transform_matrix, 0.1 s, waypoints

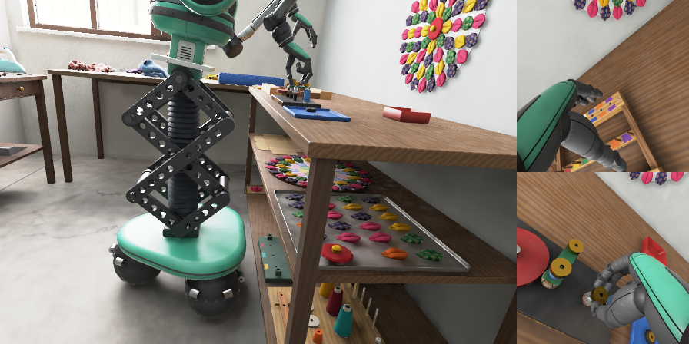R 377 -4 886, 0 0 -100, 100 0 0, 19, tips 15 29 124, 24 62 125, 6 64 124, -10 40 63, -21 39 57. L 468 392 1051, 0 0 -100, -100 0 0, 96, tips 15 12 123, 21 -106 124, 4 -106 125, -13 -107 122, -28 -104 102. Base. Camera 119 -1169 916, 12 94 -31, 99 -10 9
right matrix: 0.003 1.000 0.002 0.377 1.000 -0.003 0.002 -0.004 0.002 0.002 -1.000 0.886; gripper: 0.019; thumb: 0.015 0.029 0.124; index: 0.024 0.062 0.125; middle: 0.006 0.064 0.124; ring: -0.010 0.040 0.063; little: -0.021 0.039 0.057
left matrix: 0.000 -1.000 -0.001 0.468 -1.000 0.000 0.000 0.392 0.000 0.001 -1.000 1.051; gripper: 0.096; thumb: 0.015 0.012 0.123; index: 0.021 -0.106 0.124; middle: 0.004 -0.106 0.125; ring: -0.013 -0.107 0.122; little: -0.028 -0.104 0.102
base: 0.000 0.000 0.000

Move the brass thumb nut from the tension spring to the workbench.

right matrix: -0.406 0.914 0.001 0.377 0.914 0.406 0.001 -0.004 0.000 0.001 -1.000 0.888; gripper: 0.005; thumb: 0.017 0.045 0.119; index: 0.022 0.053 0.122; middle: 0.006 0.055 0.121; ring: -0.010 0.040 0.059; little: -0.020 0.039 0.055
